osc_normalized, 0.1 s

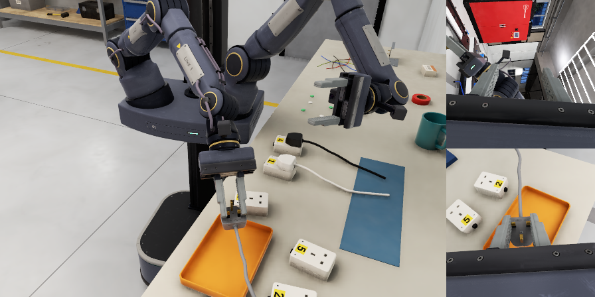R 597 303 110, 69 34 -64, 43 -90 -2, 28. L 431 431 284, 72 -68 16, -21 1 98, 66. Camera 1128 431 613, -80 -23 -55, -28 96 1

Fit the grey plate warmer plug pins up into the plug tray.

[0.001, -0.004, -0.066, -0.005, -0.009, -0.004, 1.00, 0.000, 0.000, 0.000, 0.000, 0.000, 0.000, -0.20]
